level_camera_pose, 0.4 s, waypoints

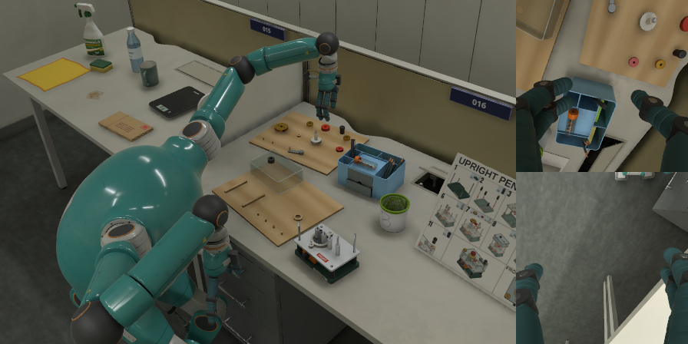R -146 970 874, 0 100 0, 28 0 96, 126, tips 0 -75 146, 12 74 147, -12 74 147. L 165 972 1644, 2 100 0, 45 -1 89, 63, tips 0 41 146, 12 -40 147, -12 -40 147. Base. Camera 1196, -4 59 81, 100 7 0
R463743468500600500528500596126t500500500i500500500m500500500 L541743661502600500545499589063t500500500i500500500m500500500 B500500500

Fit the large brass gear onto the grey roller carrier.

L543759695501600501545499589064
